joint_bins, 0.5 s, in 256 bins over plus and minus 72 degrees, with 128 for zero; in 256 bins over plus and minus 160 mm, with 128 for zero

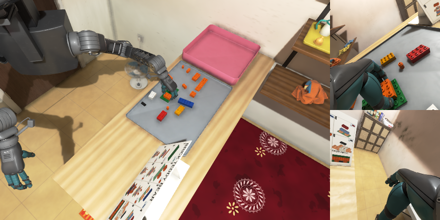R joints 96 15 -82 80 -119 84 -116, 637 11 1011, 0 0 -100, 100 0 0, 96, tips 15 -12 123, 21 106 124, 4 106 125, -13 107 122. L joints -43 26 65 124 45 -76 16, 232 652 810, 1 -1 -100, -73 -68 0, 42, tips 15 -17 124, 23 -73 125, 6 -73 125, -10 -43 56. Torso joints 230. Base. Camera 950 424 1781, -53 16 -83, 21 98 5

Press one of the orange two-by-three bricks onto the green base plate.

128 128 128 128 128 128 128 255 128 128 128 128 128 128 128 128 128 128 128 128 128 128 128 128 129 127 128 71 129 122 125 128 133 126 128 131 127 128 128 128 128 128 128 128
